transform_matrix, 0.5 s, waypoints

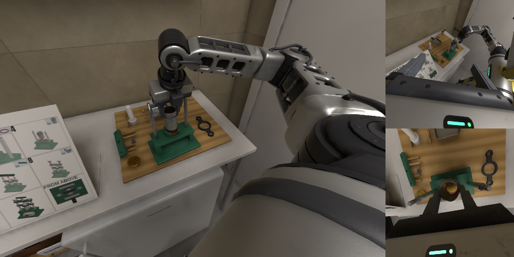R 439 -256 195, 34 -7 -94, -21 -98 -1, 46. L 357 214 558, 25 -83 -49, -96 -29 0, 110. Base. Head -42 43. Camera 102 -56 471, 54 -49 -68, -67 -74 0
right matrix: 0.917 -0.213 0.337 0.439 -0.202 -0.977 -0.068 -0.256 0.343 -0.005 -0.939 0.195; gripper: 0.046
left matrix: 0.147 -0.956 0.255 0.357 -0.472 -0.294 -0.831 0.214 0.869 0.002 -0.494 0.558; gripper: 0.110
base: 0.000 0.000 0.000
head: -0.732 0.750

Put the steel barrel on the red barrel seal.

right matrix: 0.915 -0.213 0.343 0.439 -0.200 -0.977 -0.074 -0.256 0.350 -0.001 -0.937 0.188; gripper: 0.036
